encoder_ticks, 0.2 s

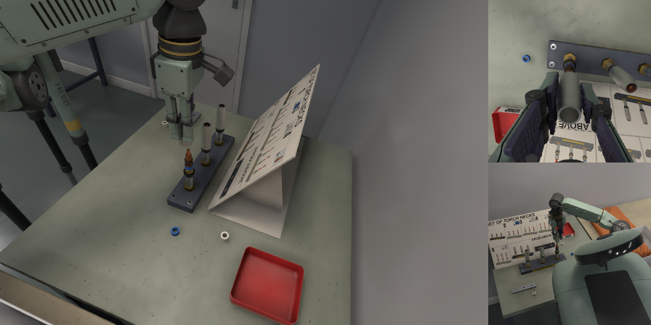R joints 46 118 -69 101 -58 103 46, 644 102 220, 1 0 -100, -32 95 0, 24. Torso joints 618. Base. Camera 899 -192 526, -26 65 -71, 86 49 14
2566,3391,1265,3200,1391,3215,2574,24,618,0,0,2048

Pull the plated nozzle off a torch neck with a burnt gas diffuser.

2606,3380,1294,3252,1400,3217,2746,0,618,0,0,2048
